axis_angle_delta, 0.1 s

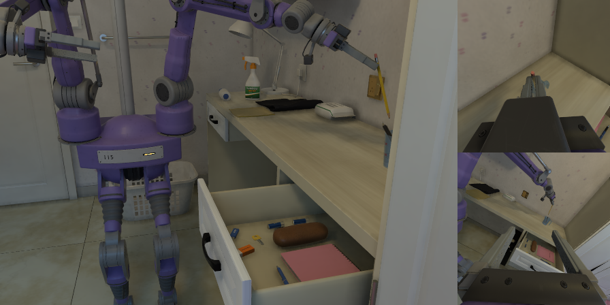R 423 -51 504, -13 97 -19, 91 20 36, 80. L 500 644 459, 52 69 -51, 80 -60 0, 6. Camera 1371 41 554, -92 23 -32, 24 97 -1

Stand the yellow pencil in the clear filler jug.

right position: 0.0 0.0 0.0
left position: 0.5 0.7 -2.5; gripper: 0.0
